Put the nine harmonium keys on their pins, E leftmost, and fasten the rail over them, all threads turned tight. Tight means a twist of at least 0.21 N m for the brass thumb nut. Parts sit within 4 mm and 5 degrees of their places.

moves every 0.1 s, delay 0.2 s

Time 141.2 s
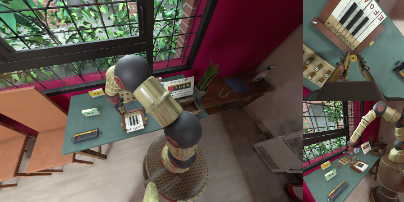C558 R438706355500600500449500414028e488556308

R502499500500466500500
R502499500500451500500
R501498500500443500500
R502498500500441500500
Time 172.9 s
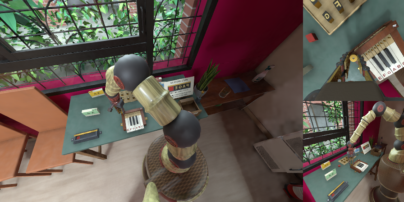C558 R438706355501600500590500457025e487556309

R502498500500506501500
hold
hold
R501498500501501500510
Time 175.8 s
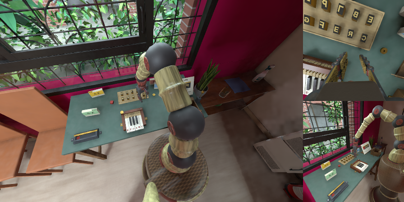C558 R487709394499600499575501566043e512560331

R535504526501476499500
R527503521501480499500
R519502514501485499500
R512500510501490499500
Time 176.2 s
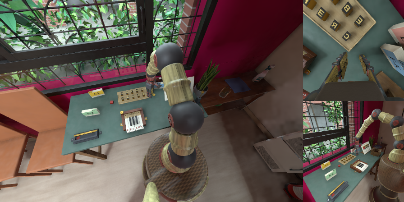C558 R503711405499600499546501589043e519564337

R506499504
R502499501501499500500
hold
hold
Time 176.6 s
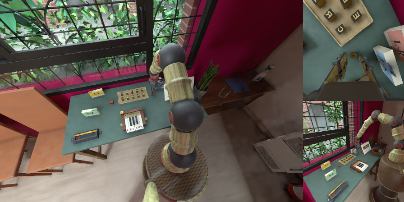C558 R508712409500600500534500594043e521565339

hold
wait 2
R499498498
R498498498
hold
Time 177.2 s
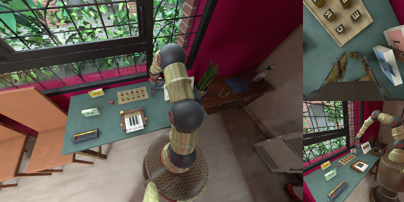C558 R508712409500600500535500594043e521565339

hold
hold
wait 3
R501503498
R502507498
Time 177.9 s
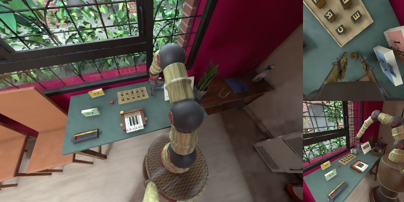C558 R507712409500600500535500594043e520565339

R502510499
R501509500
R500508499
R500507499
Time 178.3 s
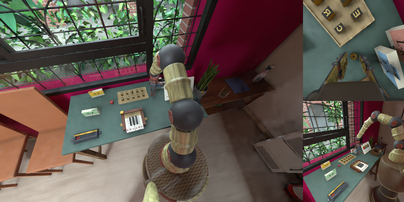C558 R508716409500600500535500594043e520567340

R500503499
hold
hold
R500498499500501500477
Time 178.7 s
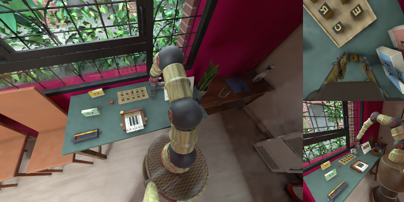C558 R508718409500600500535500594043e520569341

hold
R500499499500500500500
hold
hold
hold
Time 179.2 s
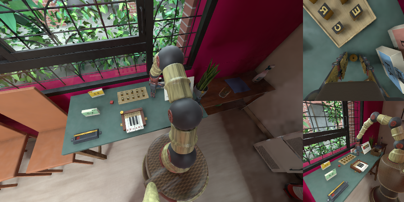C558 R508719409500600500535500594041e520569342

hold
hold
hold
R500498499500500500492
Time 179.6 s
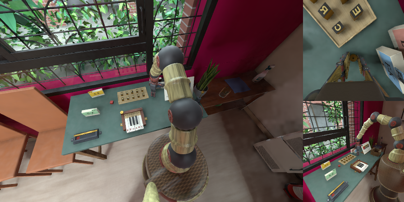C558 R508719409500600500535500594026e520569342

hold
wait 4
R500490499
R500483498
R497481495501497500500
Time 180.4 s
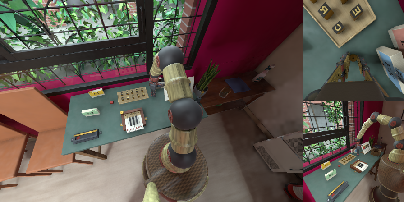C558 R508719409500600500535500594026e520569341

R494487489500494500500
R488489482500490500500
R484489476500486500500
R478487468500481499500
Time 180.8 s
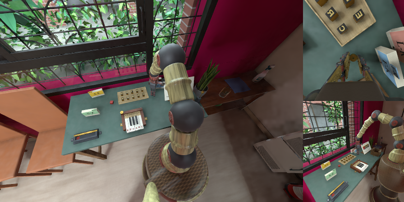C558 R507713407500600501531500595026e520565338

R474486461499476499500
R469483454499472500500
R466481450499469501500
R466481449499469500500
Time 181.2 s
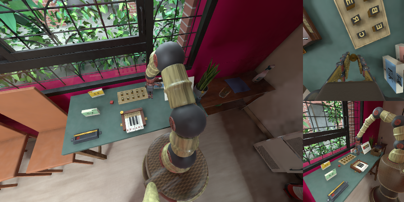C558 R497708394501600501502499600026e515557327

R468482450499470500500
R471485456499473500500
R476486464499477501500
R482490472499482501500
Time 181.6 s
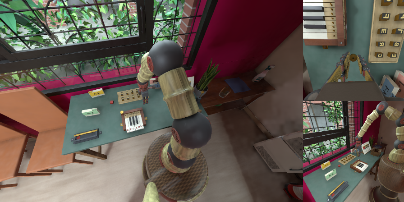C558 R485702377501600501466499594026e511550316

R487493479499487501500
R492500487499492500500
R496505494499496500500
R499507498
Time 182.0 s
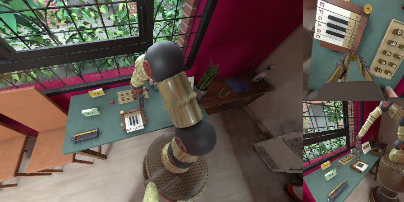C558 R477698365500600501442500582026e509546308

R501504499500499501500
R501501499
hold
hold
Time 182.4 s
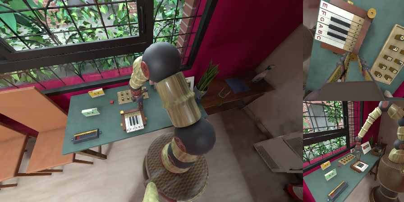C558 R475701363500600500439500579026e508548309

hold
hold
hold
R503499500
hold
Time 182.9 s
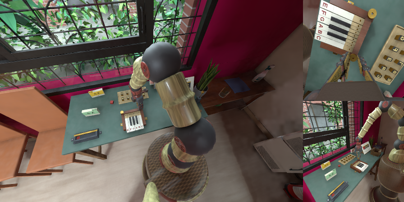C558 R475701364500600500439500579026e508548309

hold
R502498500
hold
hold
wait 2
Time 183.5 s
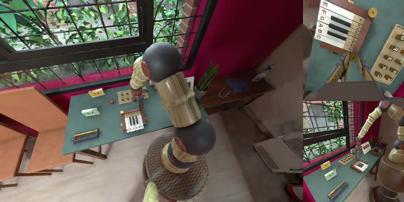C558 R476701364500600500439500579026e508548309

hold
R502499500
R503499501
R505499502
R505500503
R505500503
R504501502
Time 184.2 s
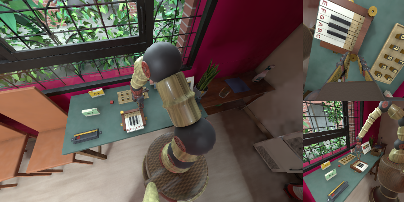C558 R477701364500600500439500579026e508548310

R503501501
R502502500
R502503500
R502503499
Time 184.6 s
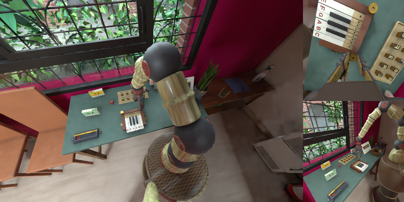C558 R478702365500600500439500579026e508549311

R501503499
R501503500
R501503500
R501503500
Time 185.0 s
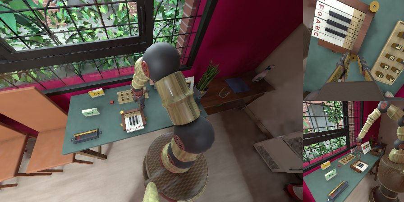C558 R478704365500600500439500579026e508550312

R501502500
R501498499
hold
hold
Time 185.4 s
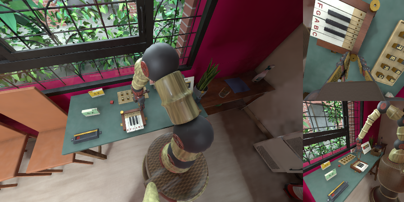C558 R478705366500600500439500579026e507550313

hold
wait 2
R501499499500507500500
R501499499500516500500
R501499499500533500500
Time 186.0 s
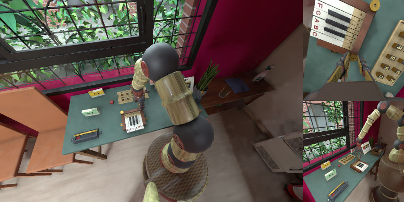C558 R478705365500600500439500579026e508550312

R501499499500546500500
R501499499500542500500
R501499499500530501500
R501499499500522501500
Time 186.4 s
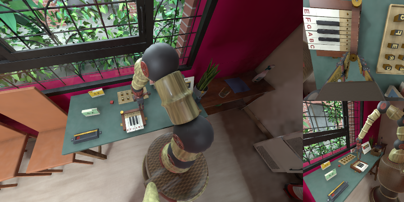C558 R478705365500600500474500597026e507550312

R501499499500520500500
R501499499500520500500
R501499499500522500500
R501499499500535501500
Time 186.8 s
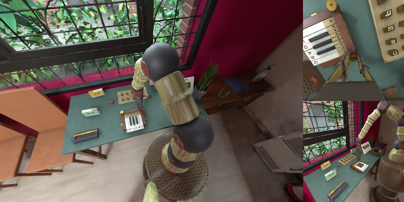C558 R478705365500600500511500599026e507550312

R501499499500548501500
R500499499500557501500
R500499500500559500500
R500499500500560500500
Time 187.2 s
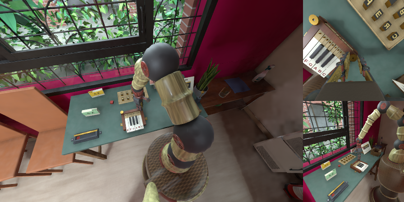C558 R478705365500600500554500584026e508550312

R500499500500560501500
R500499500501559501500
R500499500501559501500
R500499500500559501500
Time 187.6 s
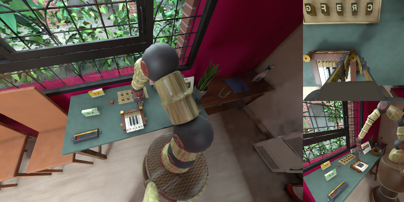C558 R478705365501600500600500507026e507550313

R500499500500560501500
R500498501500560501500
R500498501501560501500
R500498501501559501500
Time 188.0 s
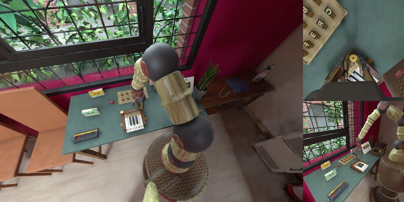C558 R478705365501600500580499440026e507550313

R500498501501557500500
R501498501501544500500
R501498501501530501500
R501498501501522501500
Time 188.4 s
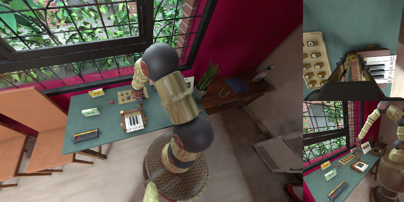C558 R478705365500600500511500401026e507550313

R501498501501520500500
R501498501500519500500
R501498501500522500500
R501498501501535500500
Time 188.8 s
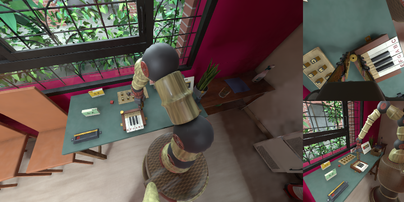C558 R478705365500600500472500404026e507550313

R501498501501545500510
R501498501501535501508
R501498501500517500500
R501498500500502500500
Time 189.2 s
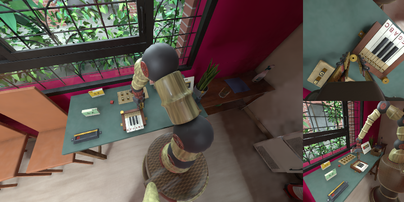C558 R478705365500600500435500424026e507550313

R501499500500495500500
R502499499501493500500
R502498499501493500500
R502498498500493500500
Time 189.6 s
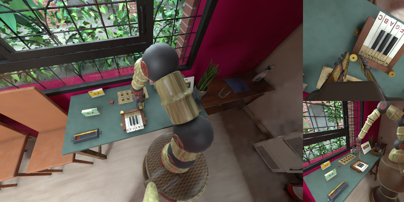C558 R478706365500600500427500431034e507550312

R501499499500489500500
R501499499500473500500
R501499500500455500500
R502498499500444500500
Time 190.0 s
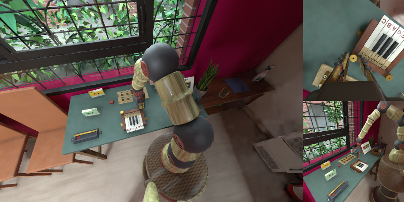C558 R478706365500600500437501422034e507550312

R502498500500441500500
R501498499500441500500
R501499500500441500500
R501499499500441500500
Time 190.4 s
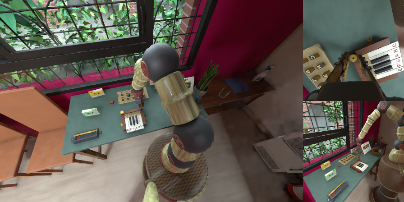C558 R478705365500600501508500400034e508550312

R502498500500441500500
R501498499500441499500
R501498500500441499500
R501499499500441500500
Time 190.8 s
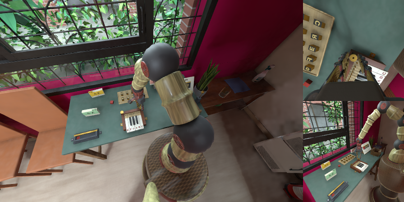C558 R478706365500600500572500430034e508550312

R502499500500441500500
R502499499500441500500
R501498500500441500500
R501498500500441500500
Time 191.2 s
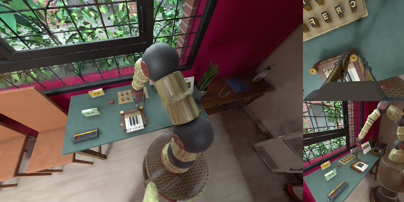C558 R478706365500600500599500515034e508550312

R501498500500441499500
R501499499500441499500
R501499499500441500500
R501499500500441500500
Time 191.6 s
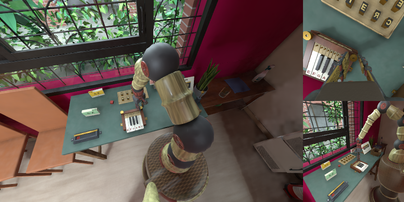C558 R478705365500600500565500576034e508550312

R502498500500441500500
R501498499500441500500
R501499499500441500500
R501499499500441500500
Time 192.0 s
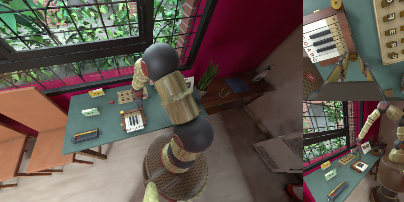C558 R478705365500600500489500599034e507550313

R502499500500441500500
R502498500500441500500
R501498500500441500500
R501498499500441500500
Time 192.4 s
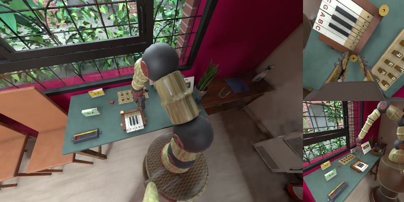C558 R478706365500600500414500552034e508550313

R501499499500445500500
R501499499500464500500
R501499500500485500500
hold
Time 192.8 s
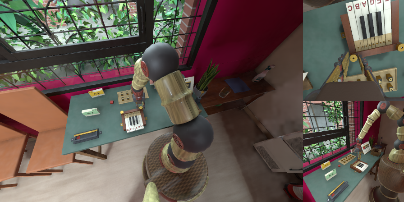C558 R478705365500600500401500485034e507550313

R502498500500500500484
hold
hold
R501499499
hold
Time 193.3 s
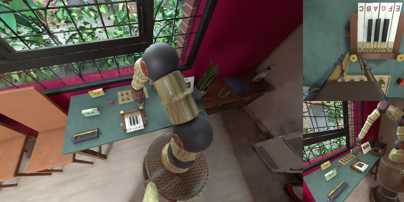C558 R478705365501600500404500471034e507550313

hold
hold
hold
hold
